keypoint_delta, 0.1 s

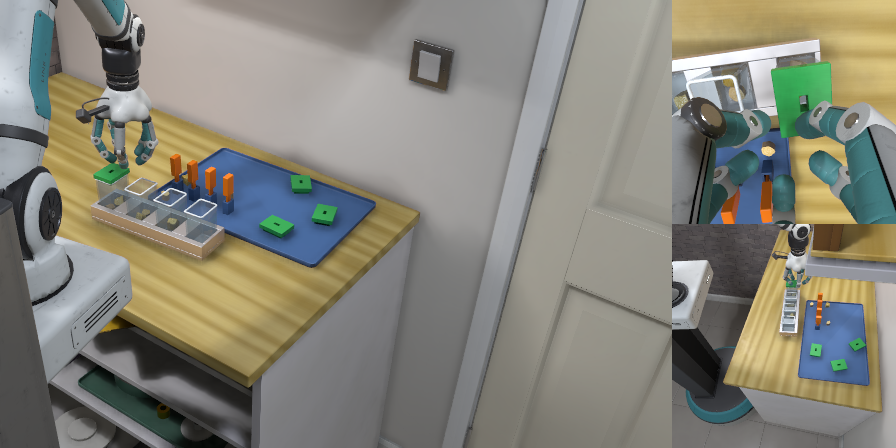R -359 758 1314, -3 100 -1, -4 1 100, 42, tips 0 -29 147, 26 -8 147, 16 22 147, -18 24 146, -26 -9 147. Base. Camera 894, 4 56 83, 100 -8 0

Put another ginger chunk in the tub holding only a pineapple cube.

R536504514511501508494500495t500502500i498500500m499499500r502497500l502501500 B500500500
